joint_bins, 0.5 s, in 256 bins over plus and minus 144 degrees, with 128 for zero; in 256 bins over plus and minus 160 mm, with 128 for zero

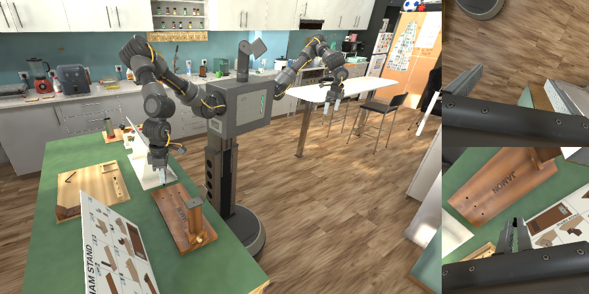R joints 8 135 -40 126 -42 21 -124, 251 -586 1106, 0 -1 -100, 86 -51 1, 9. L joints -4 129 12 129 -67 33 142, 344 454 1190, 0 0 -100, 0 100 0, 110. Torso joints 794. Base. Camera 945 -859 1638, -68 55 -48, 62 78 1

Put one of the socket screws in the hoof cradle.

111 127 150 120 125 132 130 0 128 128 128 128 128 128 128 255 128 128 128 128
